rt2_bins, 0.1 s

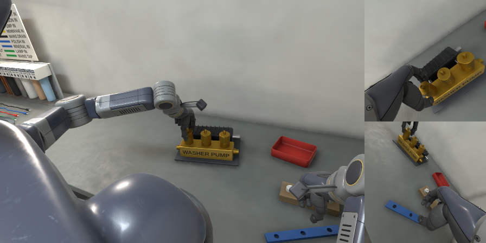R 448 -342 96, 0 0 -100, 84 54 0, 27, tips 15 25 124, 23 67 126, 6 68 126, -10 41 66, -21 39 59. L 596 89 106, 0 0 -100, -97 -24 0, 43, tips 15 -18 124, 24 -76 126, 6 -76 126, -10 -41 60, -22 -40 54. Base. Camera -1 -333 594, 69 51 -51, 54 -84 -11

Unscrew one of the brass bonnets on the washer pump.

0 128 128 128 128 128 128 181 128 128 128 128 128 128 128 128 128 128 128 128 128 128 128 128 128 128 128 128 91 139 128 128 128 128 128 128 128 128 128 128 128 128 128 128 128 128 128 128
